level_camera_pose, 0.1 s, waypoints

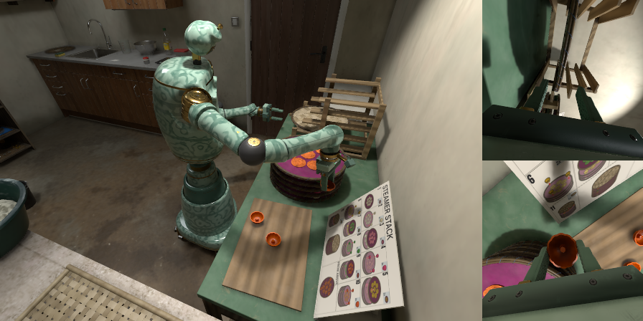R 321 654 658, 11 99 -13, -67 -3 -74, 49. L 236 718 1369, 90 -1 -44, -2 -100 -2, 51. Base. Camera 837, -2 62 78, 100 4 0
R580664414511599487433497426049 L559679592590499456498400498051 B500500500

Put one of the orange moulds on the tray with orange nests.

R588660434512599489436499423040 L568678598593499463499400499051
